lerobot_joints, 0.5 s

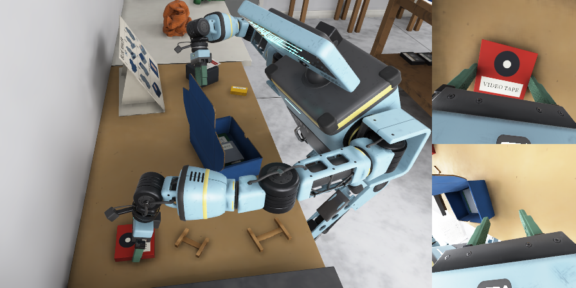R joints 121 101 -73 121 125 -83 23, 362 -399 145, 13 52 -84, 0 -85 -53, 64. L joints 122 6 -92 33 88 -72 13, 755 131 17, 26 -7 -96, -25 -97 1, 104. Torso joints 307. Base. Camera 781 694 841, -31 -69 -66, -92 39 3
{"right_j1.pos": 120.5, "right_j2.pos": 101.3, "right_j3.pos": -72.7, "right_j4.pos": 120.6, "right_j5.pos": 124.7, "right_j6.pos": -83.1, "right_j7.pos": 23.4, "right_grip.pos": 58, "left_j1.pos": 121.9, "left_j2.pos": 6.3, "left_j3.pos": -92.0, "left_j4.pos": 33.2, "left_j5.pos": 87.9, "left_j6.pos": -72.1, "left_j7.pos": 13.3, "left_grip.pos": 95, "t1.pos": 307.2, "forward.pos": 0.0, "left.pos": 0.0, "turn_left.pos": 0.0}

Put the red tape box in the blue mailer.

{"right_j1.pos": 120.5, "right_j2.pos": 101.2, "right_j3.pos": -72.7, "right_j4.pos": 120.6, "right_j5.pos": 124.7, "right_j6.pos": -83.1, "right_j7.pos": 23.4, "right_grip.pos": 58, "left_j1.pos": 124.6, "left_j2.pos": 6.2, "left_j3.pos": -90.5, "left_j4.pos": 33.0, "left_j5.pos": 87.9, "left_j6.pos": -75.4, "left_j7.pos": 13.0, "left_grip.pos": 84, "t1.pos": 307.2, "forward.pos": -0.1, "left.pos": 0.0, "turn_left.pos": 0.0}
